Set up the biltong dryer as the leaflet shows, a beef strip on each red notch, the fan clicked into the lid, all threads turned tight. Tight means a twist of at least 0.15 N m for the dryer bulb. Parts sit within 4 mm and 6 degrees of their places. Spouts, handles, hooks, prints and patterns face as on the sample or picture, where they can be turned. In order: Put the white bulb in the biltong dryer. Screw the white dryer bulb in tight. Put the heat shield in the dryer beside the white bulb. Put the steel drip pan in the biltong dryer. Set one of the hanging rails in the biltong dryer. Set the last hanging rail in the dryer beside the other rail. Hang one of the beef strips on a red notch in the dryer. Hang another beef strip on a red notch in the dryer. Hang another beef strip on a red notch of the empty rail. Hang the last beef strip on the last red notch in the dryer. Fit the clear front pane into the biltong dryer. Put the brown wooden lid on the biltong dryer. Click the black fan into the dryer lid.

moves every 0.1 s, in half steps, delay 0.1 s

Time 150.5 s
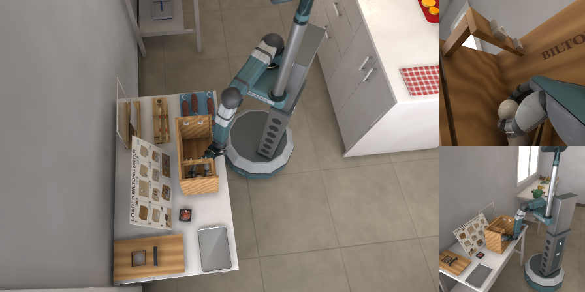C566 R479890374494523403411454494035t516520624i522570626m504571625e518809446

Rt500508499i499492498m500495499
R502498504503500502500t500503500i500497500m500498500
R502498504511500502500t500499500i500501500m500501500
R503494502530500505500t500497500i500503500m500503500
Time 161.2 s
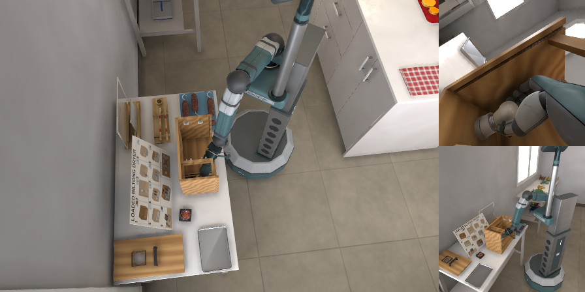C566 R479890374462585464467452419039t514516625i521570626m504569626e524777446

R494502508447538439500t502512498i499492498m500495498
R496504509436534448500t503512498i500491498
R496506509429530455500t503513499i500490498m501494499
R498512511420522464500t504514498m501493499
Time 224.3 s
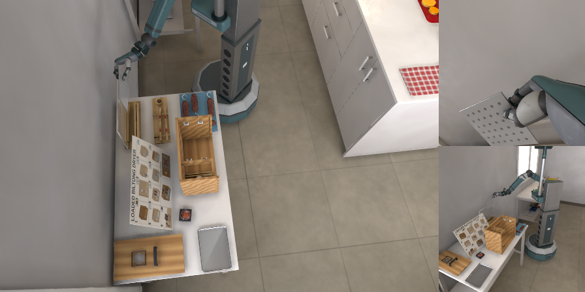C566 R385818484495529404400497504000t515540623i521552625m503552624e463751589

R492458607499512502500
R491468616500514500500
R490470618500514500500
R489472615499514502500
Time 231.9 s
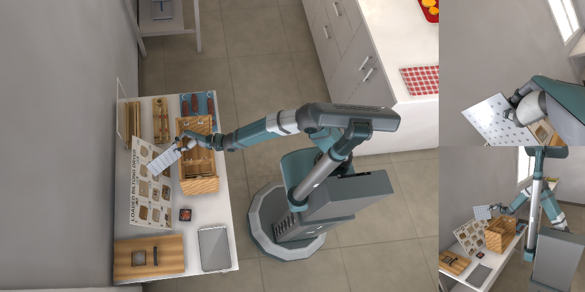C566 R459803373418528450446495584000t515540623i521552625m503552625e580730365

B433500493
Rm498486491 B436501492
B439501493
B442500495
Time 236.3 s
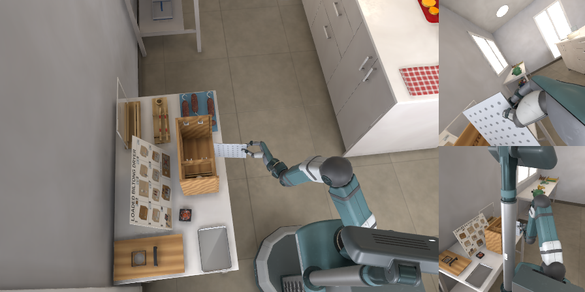C566 R533834393405524519517493598000t516540623i521552625m501551624e595742336

R503620499
R503618499
R502606501t507537478m503489495
R502590501
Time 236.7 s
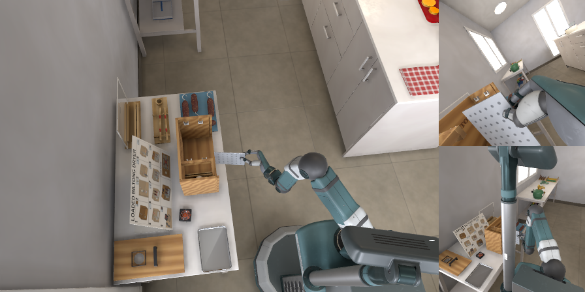C566 R533863393405524519518493598000t516540623i521552625m502552625e583770349

R503562499
R503538499m501487493
R500518500
hold
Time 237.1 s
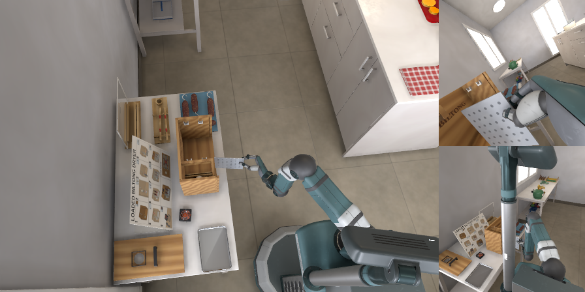C566 R533875393405524519518493598000t516540623i521552625m502552625e581779351

Rm504490494
R503498499
R498498499
R482498498501498503500t506537478m500486492
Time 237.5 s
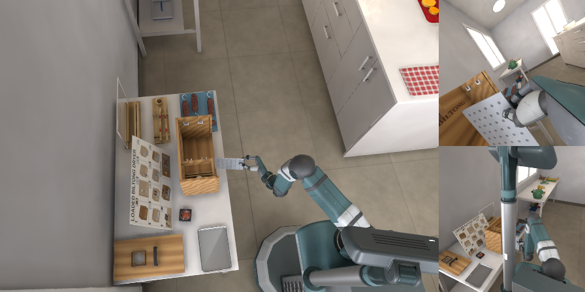C566 R533875393405524519518494598000t517540623i521552625m505552625e581779351

R464500496504494505500
R451500494504492505500
R442500493504492505500m501488493
R440500494504490508500
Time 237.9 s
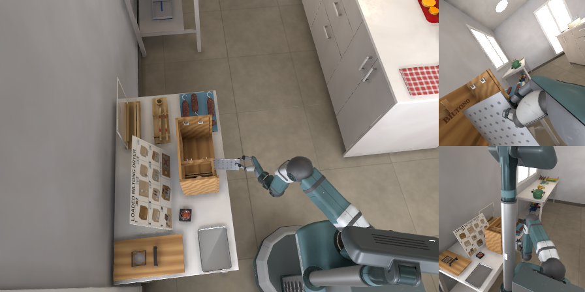C566 R526875392404522516514492599000t516540623i521552625m503551625e579781350

R441502492504492508500
R442500493502492504500t506537478m504490494
R447498494501492503500
R449500493499494504500m502488493
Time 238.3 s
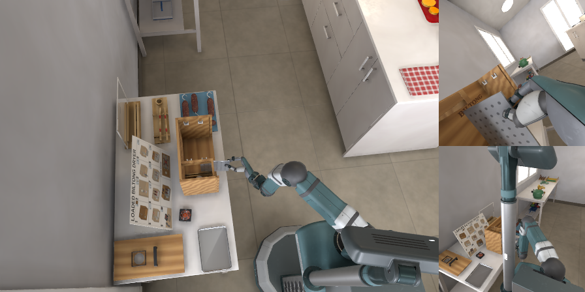C566 R513875390402517510508490599000t516540623i521552625m502551625e574785346

R451500494499494504500t505537478m499486492
R450500496499494504500
R451500494499494504500m502488493
R460500495501496503500m499486492
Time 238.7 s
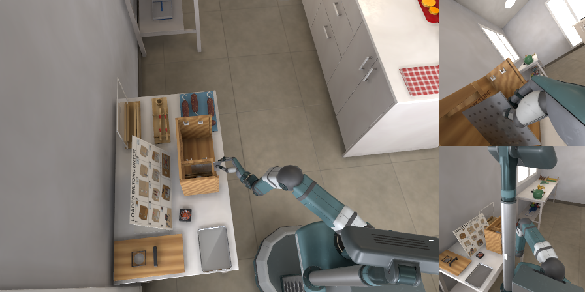C566 R502875389401514505503490599000t516540623i521552625m506552625e571788344

R471498497501496503500
R485500497m502488493
Rm501487492
hold
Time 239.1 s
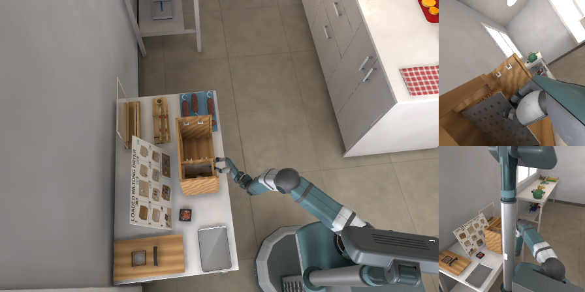C566 R495876388401512502501490600000t516540623i521552625m505552625e569791342

Rm503488493
hold
hold
Rm498485491
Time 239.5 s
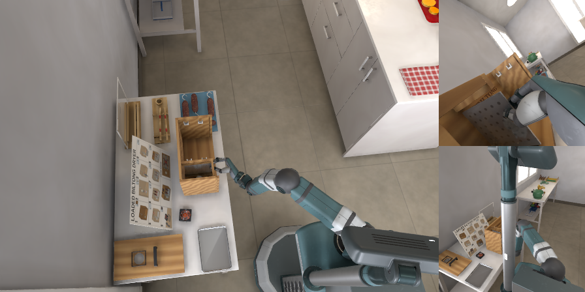C566 R495876388401513502501490600000t516540623i521552625m508552625e569791342

hold
hold
R502500501494500501500m501487492
R502502501492500502500
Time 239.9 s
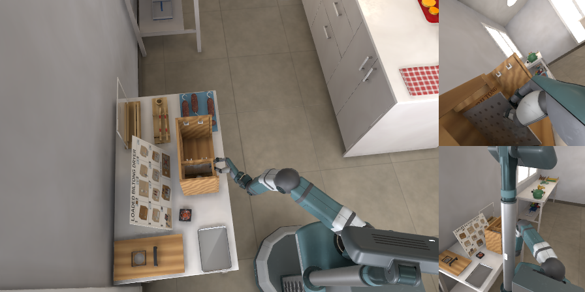C566 R495876388401512502501491600000t515540623i521552625m503552625e569791342

R500504500491500503500m502488493
R500508500492500502500
R503514499494500501500
R503518499496500502500
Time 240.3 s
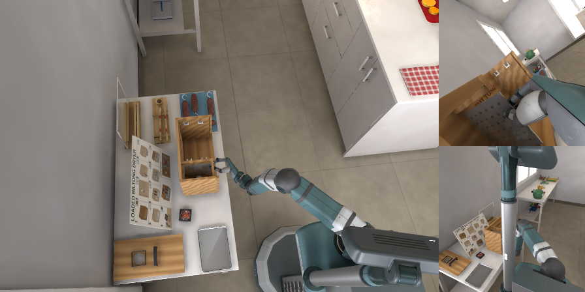C566 R495876388401511502501497600000t515540623i521552625m501552624e569791342

R503518499
hold
hold
R501514498
hold
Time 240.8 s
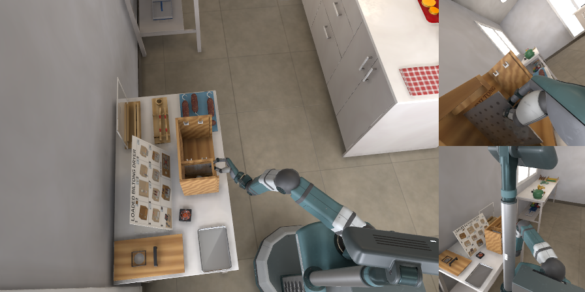C566 R495876388400509502501497600000t517540623i521552625m501552624e569792342

R501512498t503537479m504487493
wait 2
R501516498497500501500
R501518496498500503500
R501520496498500503500
R502524497498500503500t505538477
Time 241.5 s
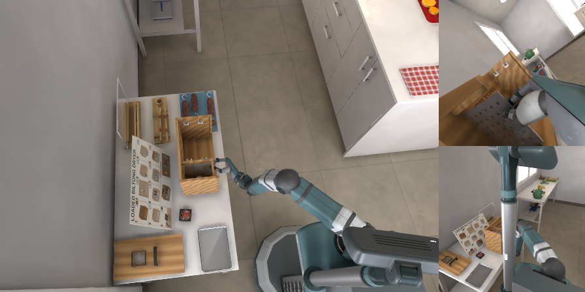C566 R495876388400507502501497600000t517540623i521552625m501552625e569793342

R502528497498500503500
R502530497
hold
hold
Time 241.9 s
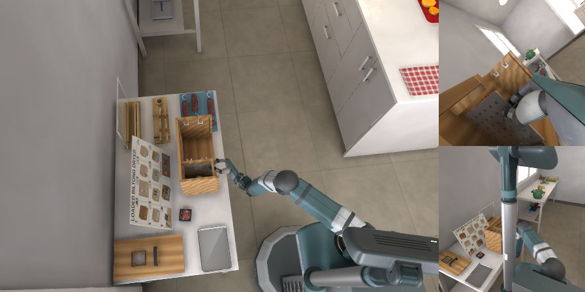C566 R495877388400503501501497600000t520540623i521552625m501552625e569796342

R504524498
hold
hold
R504522498
R504520498
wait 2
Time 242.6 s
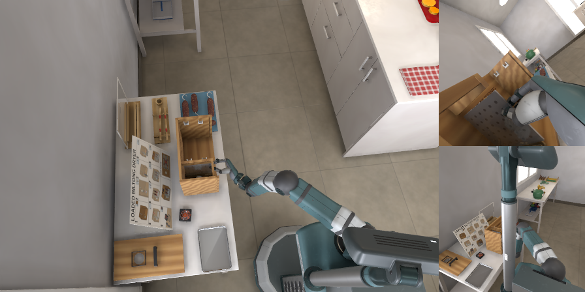C566 R495878388400503502501497600000t520540623i522552625m501552625e569796342

R504522498494500501500
R503524499495500504500
R503526499495500504500
R504530498495500504500
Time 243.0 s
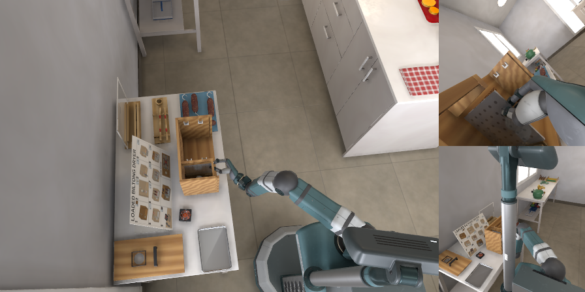C566 R495878388400500502502497600000t521540623i522552625m501552625e569798342

R504534498496500502500
R506536499496500499500
hold
R505530496495500497500
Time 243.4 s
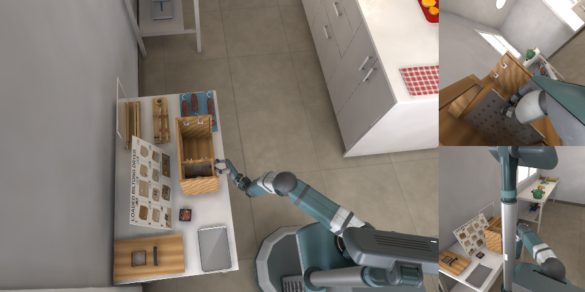C566 R495879388400496502502498600000t524541623i522552625m501552625e569801342

hold
hold
hold
R507526497
hold
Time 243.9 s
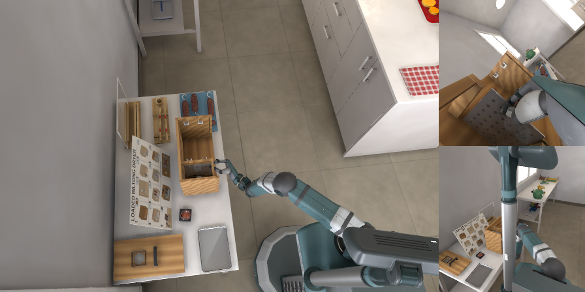C566 R495879388400496501502498600000t524541623i522552625m501552625e568801342

R504526498
hold
hold
R506528494497500498500
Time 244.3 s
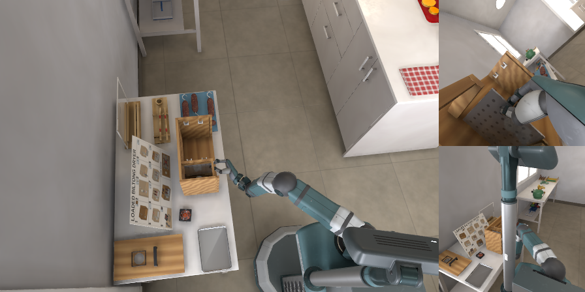C566 R495879388400496502502498600000t524541623i522552625m501552625e569801342

R506530492496500502500
R506532492496500502500
R506536492496500502500
R506540494
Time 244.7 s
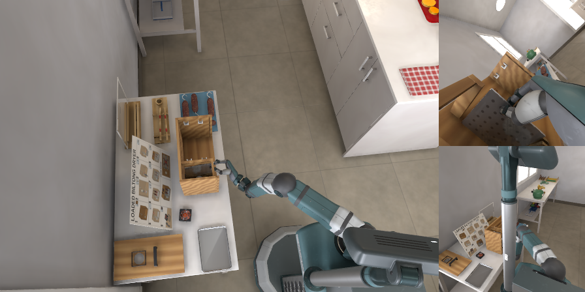C566 R496880387400491501501497600000t525541623i522553625m501553625e568805342

R505540496496500499500
R507536497495500497500
hold
hold
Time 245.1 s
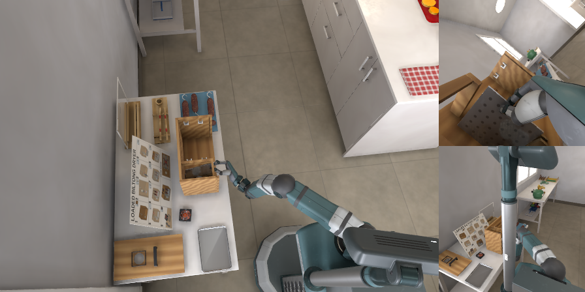C566 R496881387401489501501497600000t526542622i522553626m501553625e568807342

hold
R505522496
R505516496
R505514496
hold
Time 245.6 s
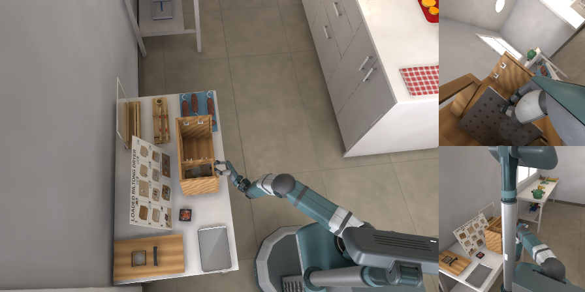C566 R496881387400490501501497600000t526542622i522553626m501553626e568806342

hold
R503520502493500500500
R502524504491500503500
R502528504492500502500
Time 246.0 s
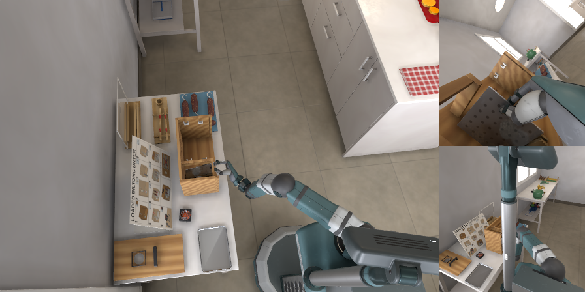C566 R496881388401489501501498600000t526542622i521553626m501553626e568806342

R504534501493500500500
hold
R507532497
hold
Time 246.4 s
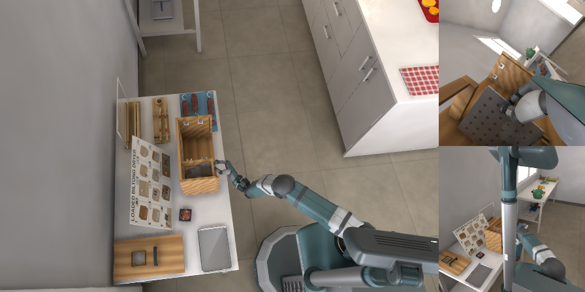C566 R495881388401485501501500600000t527543622i522554626m501553625e569809342

Rt495534479m504486492
hold
hold
R505526496
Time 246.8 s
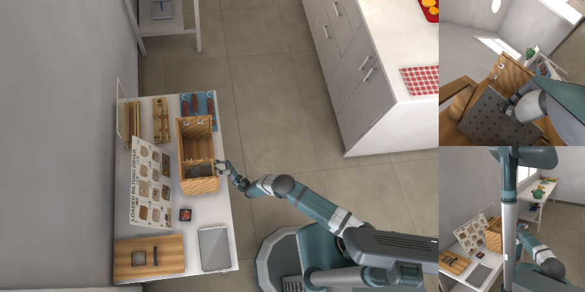C566 R495882389401486501501500600000t527543622i522554626m503553625e569809342

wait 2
R507526493497500498500
R507528490500500500500
R505532489499498502500
R505536489499498502500
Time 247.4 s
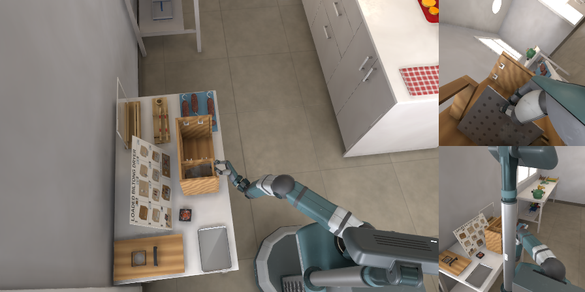C566 R495882388401484500501498600000t527543622i522554626m503553625e569811341

R506540492
R508540496495500497500
R508536496495500497500
R508534498
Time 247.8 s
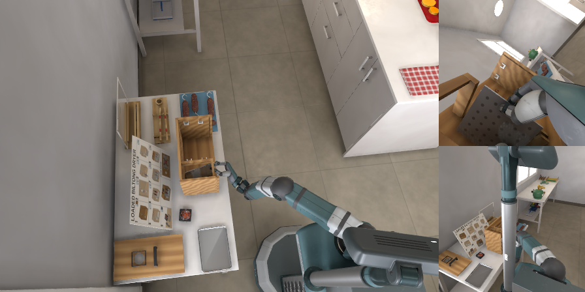C566 R495883387402481500500497600000t528543622i522554626m503553626e569814341

hold
hold
R508528496
hold
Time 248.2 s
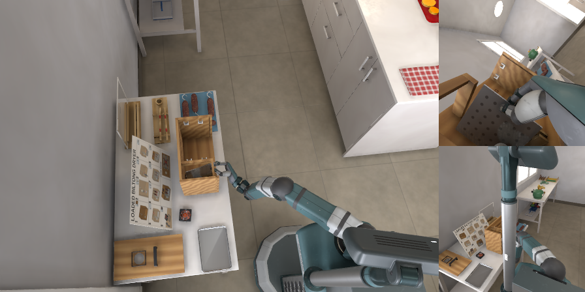C566 R496883387402480500500497600000t528543622i522554626m503553626e569814341

hold
R507520497
R507512497
hold
